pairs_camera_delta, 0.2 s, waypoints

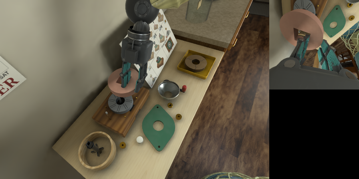R -6 -24 507, -11 80 58, 91 32 -26, 38. Camera 675, -12 -57 -82

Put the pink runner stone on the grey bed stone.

position x=-37 y=-5 z=+17 rotation rx=+0.6 ry=+1.2 rz=+3.6 grip=-12
